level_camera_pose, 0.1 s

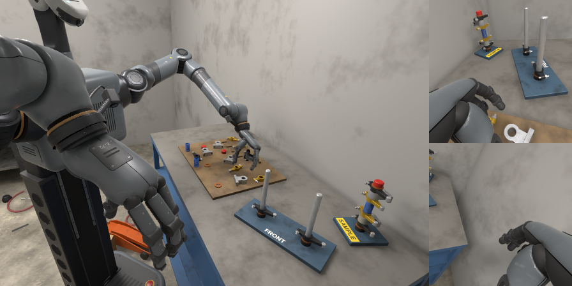R -97 255 249, 0 100 0, 90 0 -44, 96, tips 17 -13 122, 29 106 123, 6 107 125, -18 107 121. L 138 494 824, -28 90 -33, -87 -9 48, 40, tips 17 -8 124, 27 -85 125, 6 -44 74, -13 -40 66. Base. Camera 586, 1 44 90, 100 -3 0
R476564312500600500590500456096t500500500i500500500m500500500r500500500 L534624456472590467413491548040t500500500i500500500m500500500r500500500 B500500500

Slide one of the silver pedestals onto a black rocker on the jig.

L534624461465590473424490565040t500501500i500499500
